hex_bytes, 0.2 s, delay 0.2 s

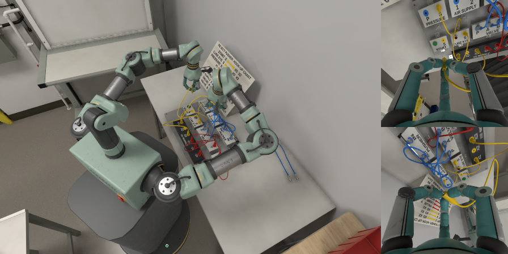R 120 766 673, -3 96 30, -80 -20 56, 10, tips 0 -13 131, 14 7 131, -10 6 131. L 14 808 824, 0 100 0, 62 0 -78, 6, tips 0 10 145, 10 -6 145, -10 -5 144. Base. Camera 1044, 0 82 57, 100 0 0

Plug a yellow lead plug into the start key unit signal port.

7EC81280C800800800FFF80080080080080080080080080080B7EEA1A800800800F69800800800800800800800800800800800800
